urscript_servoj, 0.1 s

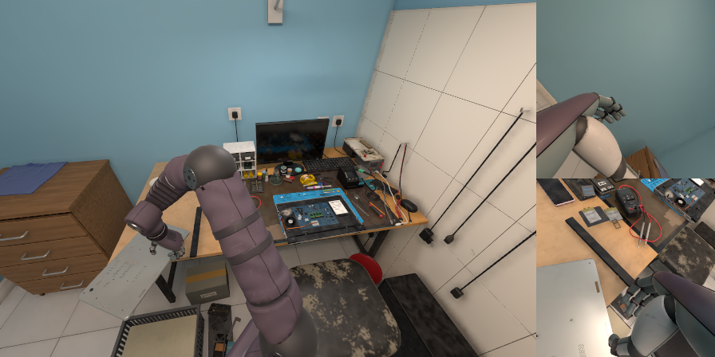R joints -7 36 -15 99 150 -44 -40, 609 -199 100, 38 36 -85, -41 -76 -50, 48, tips 15 14 140, 21 87 141, 4 68 140, -13 73 136, -27 76 121. L joints -45 50 -60 142 17 -78 112, 580 326 295, 95 -30 5, -30 -95 5, 114, tips 15 24 137, 21 -109 141, 4 -109 140, -13 -110 136, -28 -111 118. Torso joints 496. Camera 23 -71 804, 46 -64 -61, -82 -58 0
servoj([-0.1260, 0.6209, -0.2652, 1.7260, 2.6117, -0.7732, -0.6978]) # right
rq_move(147) # right
set_thumb([0.015, 0.014, 0.140]) # right
set_index([0.021, 0.087, 0.141]) # right
set_middle([0.004, 0.068, 0.140]) # right
set_ring([-0.013, 0.073, 0.136]) # right
set_little([-0.027, 0.076, 0.121]) # right
servoj([-0.7845, 0.8705, -1.0406, 2.4715, 0.2886, -1.3655, 1.9602]) # left
rq_move(0) # left
set_thumb([0.015, 0.024, 0.137]) # left
set_index([0.021, -0.109, 0.141]) # left
set_middle([0.004, -0.109, 0.140]) # left
set_ring([-0.013, -0.110, 0.136]) # left
set_little([-0.028, -0.111, 0.118]) # left
set_torso([0.496])

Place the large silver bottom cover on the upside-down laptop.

servoj([0.0793, 0.5641, -0.0610, 1.8395, 2.6914, -0.6373, -0.4832]) # right
rq_move(154) # right
set_thumb([0.015, 0.012, 0.140]) # right
set_index([0.021, 0.075, 0.140]) # right
set_middle([0.004, 0.070, 0.140]) # right
set_ring([-0.013, 0.071, 0.136]) # right
set_little([-0.027, 0.073, 0.121]) # right
servoj([-0.7854, 0.8702, -1.0410, 2.4716, 0.2895, -1.3641, 1.9596]) # left
